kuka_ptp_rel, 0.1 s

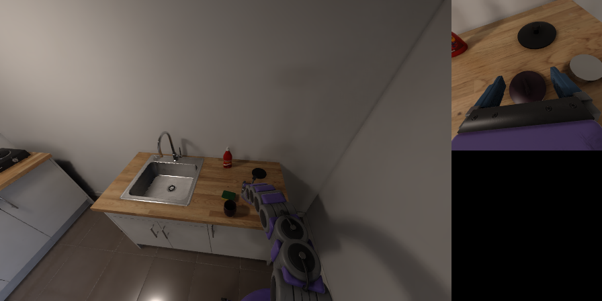R joints 7 31 -11 15 -135 10 -27, 813 27 43, 79 -16 -59, -19 -98 0, 94. Torso joints 331. Base. Head 6 39. Camera 61 150 981, 77 8 -63, 10 -99 0

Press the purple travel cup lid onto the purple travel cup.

PTP_REL {A1 -0.13, A2 0.11, A3 0.04, A4 -0.07, A5 0.09, A6 0.04, A7 -0.12}
